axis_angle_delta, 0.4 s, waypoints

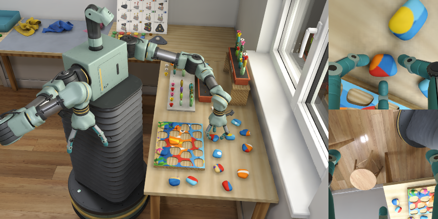R 279 -359 262, 0 0 -100, 17 99 0, 142, tips 0 -82 147, 71 41 147, -71 41 147. L 612 208 29, 0 0 -100, 100 4 0, 54, tips 0 35 146, 30 -17 146, -30 -17 146. Base. Camera 1037 -974 1181, -42 66 -63, 83 55 2

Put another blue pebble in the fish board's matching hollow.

right position: 0.0 0.0 0.0
left position: 0.0 -0.1 -1.4; rotation: -0.24 -0.94 -0.24 0.1; gripper: 5.4; thumb: 0.0 0.0 0.0; index: 0.0 0.0 0.0; middle: 0.0 0.0 0.0
base: 0.0 0.0 0.0
